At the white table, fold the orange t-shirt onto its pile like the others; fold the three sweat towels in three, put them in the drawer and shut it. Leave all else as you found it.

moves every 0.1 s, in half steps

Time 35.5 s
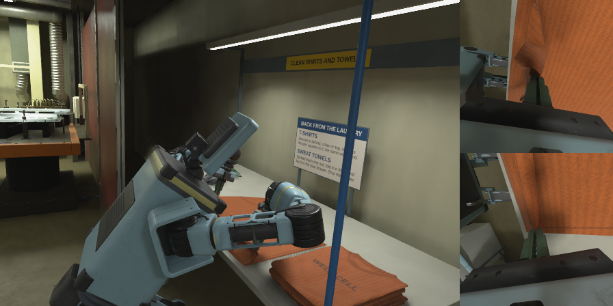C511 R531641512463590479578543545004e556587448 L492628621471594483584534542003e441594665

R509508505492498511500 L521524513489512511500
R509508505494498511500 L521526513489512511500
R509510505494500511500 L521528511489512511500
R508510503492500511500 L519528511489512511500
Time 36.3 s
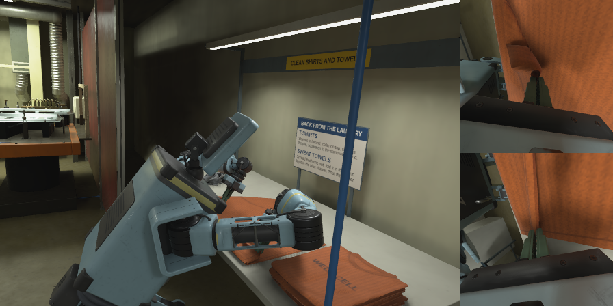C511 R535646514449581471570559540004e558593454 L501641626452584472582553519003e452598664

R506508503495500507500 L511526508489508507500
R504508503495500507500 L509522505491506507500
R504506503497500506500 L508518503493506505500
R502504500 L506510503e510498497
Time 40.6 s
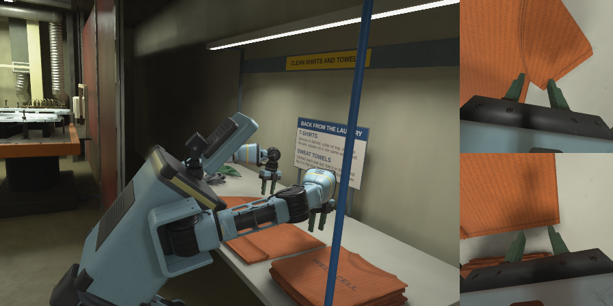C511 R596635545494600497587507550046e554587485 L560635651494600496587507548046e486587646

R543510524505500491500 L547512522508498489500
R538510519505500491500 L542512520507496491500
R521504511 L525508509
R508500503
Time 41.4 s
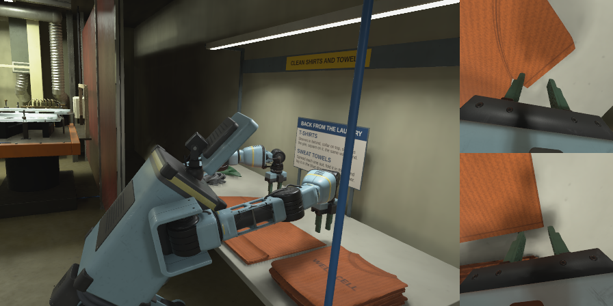C511 R604638549500600500587500550046e552590492 L569638655500600500586500550046e493590642

R504530503 L509528525
R504528503 L509528525
R502528502 L507528521
R502530500 L506528519
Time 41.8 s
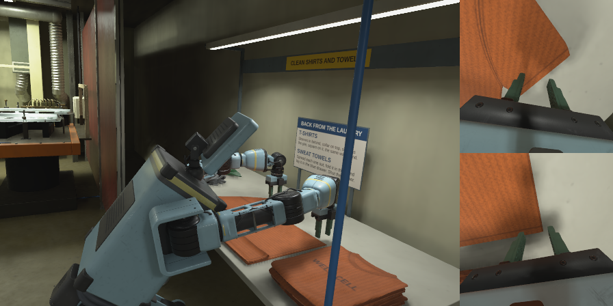C511 R604644550500600500587500550046e553593493 L571644660500600500586500550046e496594639

R500530500 L505526511
R500526500 L503526504
R500522500 L502522502
R500520500 L500520500
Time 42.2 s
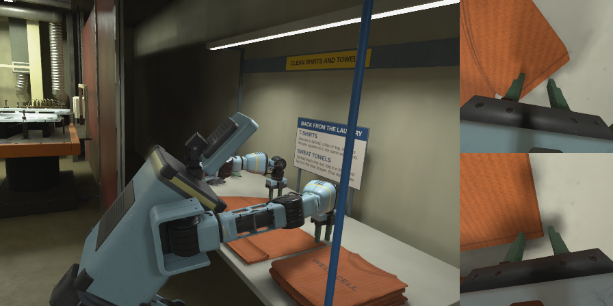C511 R604650550500600500587500550046e554596492 L571649662500600500586500550046e498597638

R500518500 L500516500
R500514500 L500512500
hold
hold
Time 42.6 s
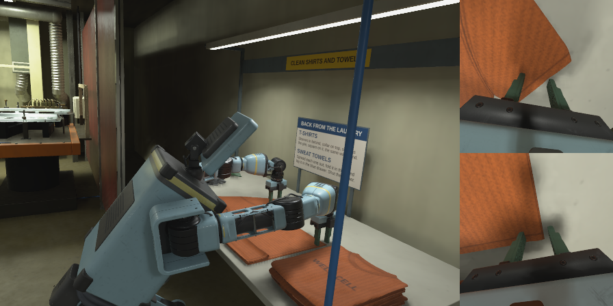C511 R604652549500600500587500550046e554597492 L571651662500600500586500550046e498598638

hold
R500508500500500500495 L498510500500500500495
R498506500500500500490 L496508497500500500490
R496506499
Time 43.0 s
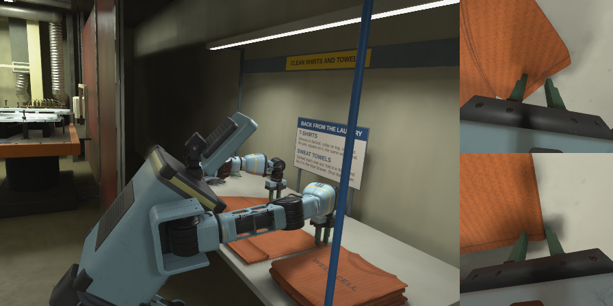C511 R604652549500600500587500550036e554597492 L571651661500600500586500550036e497597639

R498506500500498500495 L498508500500500500495
R496506497 L496508497
R496506497502500500494 L496508497500500500494
R496506497 L496508497
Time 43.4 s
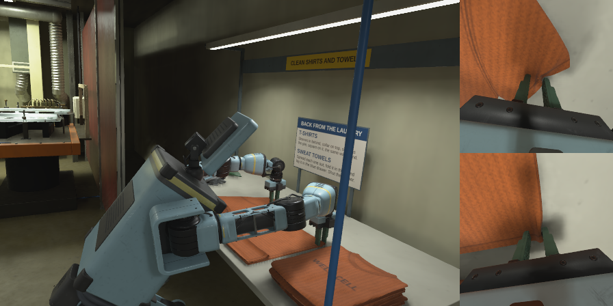C511 R603652549500600500587500550025e555596489 L570651661501600500586499550025e495597641

R498506498500500500496 L496508497500502502495
R496506497 L494508499e496492503
R496506497500500500494 L496508499500500500495e493496507
R496506497e501492490 L494508497e493496509
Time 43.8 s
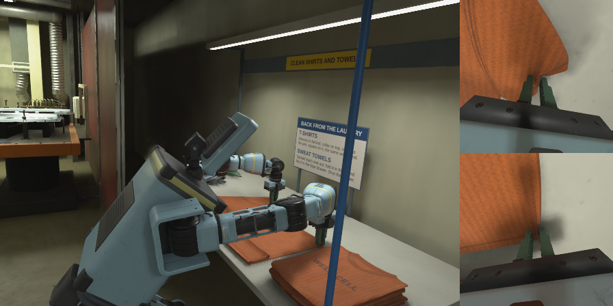C511 R602652548500600500587500550014e555596488 L569650661500600500587499550015e494596642

R496506497500500500496 L494508497498500500495e493500509
hold
R496506497500500500497 L496508497500500502497
R496506497 L494508497
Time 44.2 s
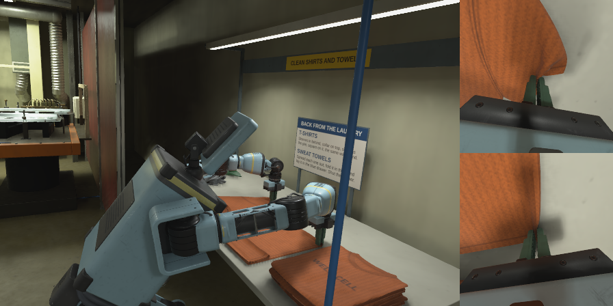C511 R601652548500600500587500550007e555594486 L568650660500600500587500550005e493595643

R496506497500500500495 L494508497
R496506497 L496508497500500500500
R496506497 L496508497
hold
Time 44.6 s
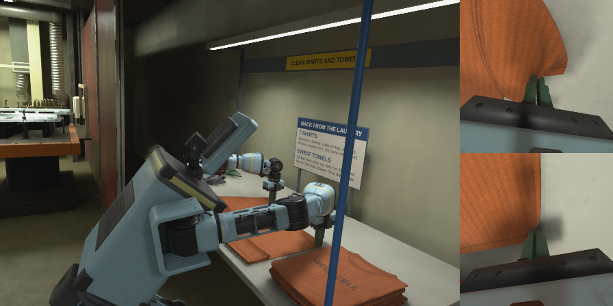C511 R600652547500600500587500550004e556594485 L568650659500600500587500550005e491595644

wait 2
R500502500 L498500502
R498496500 L498490500
R498492500 L498482500
R498486500 L496474497
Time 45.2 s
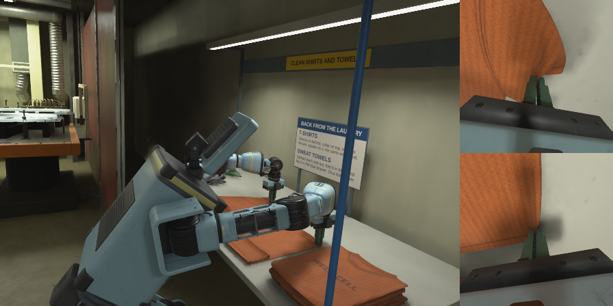C511 R600651547500600500587500550004e556593485 L567649659500600500587500550004e491594644

R498484498 L494468497
R498484498 L493466495
R496486497 L489464492
R494486499500500498500 L485460492
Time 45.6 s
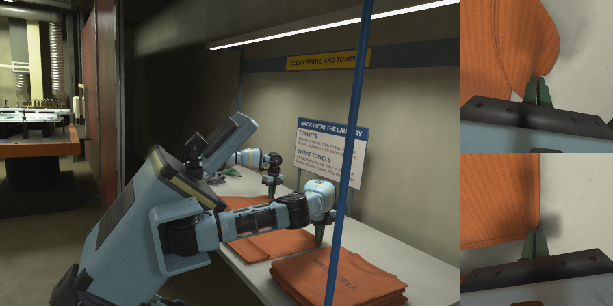C511 R600648547500600500587500550004e555592484 L565641658500600500587500550004e489590645

R494484497503500496500 L479454489
R494484497503500494500 L474452486
R493486495503500494500 L468452484
R490488497503500496500 L466456483
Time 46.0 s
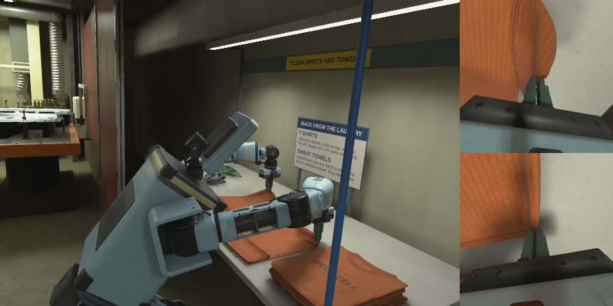C511 R598644546503600502586496550004e556589480 L560631656500600500587500550004e483585649

R491488495505500495500 L464460483500500498500
R491488495505500493500 L464466481501500496500
R491490495505500493500 L464470481503500494500
R491492495505500493500 L466474481503500494500e457484517
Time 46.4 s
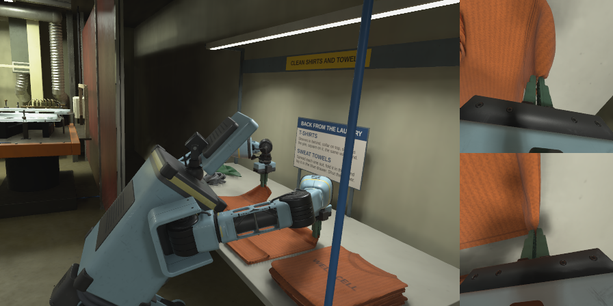C511 R596642545508600505586491550004e556586474 L552624652503600502587497550004e474582653

R491492495505500493500 L466478481503500496500e460484513
R490492497505500493500 L466480481503500496500
R492494497503500494500 L468484482503500496500
R492496497503500494500 L474488484501500496500
